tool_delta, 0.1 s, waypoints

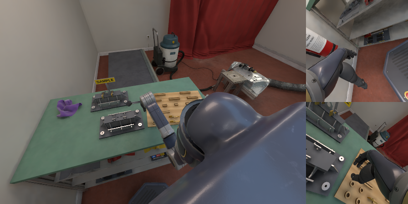R -64 620 505, 1 100 2, -22 -2 98, 28, tips 15 23 125, 24 67 126, 7 66 126, -10 41 66, -21 39 60. L -235 989 -227, 0 100 0, 70 0 -71, 96, tips 15 12 123, 21 -106 124, 4 -106 125, -13 -107 122, -28 -104 102. Base. Head -45 48. Camera 1605, 0 74 67, 100 0 0

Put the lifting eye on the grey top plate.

R427505506503500496488t500509498i499493499m500493498r500500499l500500500 L501500500 B500501500 E502500
